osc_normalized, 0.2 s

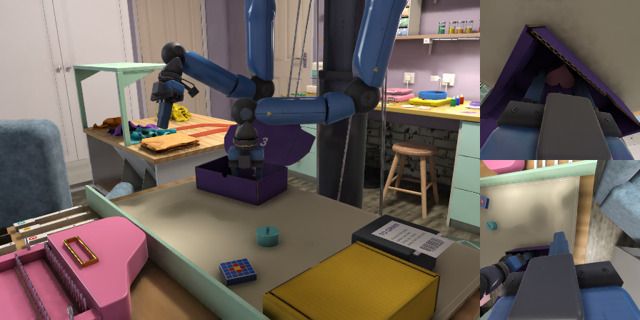R 460 -290 206, 46 21 -86, 5 -98 -21, 0. L 363 -55 26, -1 0 -100, 54 -84 0, 54. Base. Camera 1150 607 423, -72 -63 -29, -65 76 -3

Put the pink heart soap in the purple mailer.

[0.000, 0.000, 0.000, 0.000, 0.000, 0.000, 1.00, -0.003, 0.002, -0.004, 0.000, 0.000, 0.000, -0.44, 0.000, 0.000, 0.000]
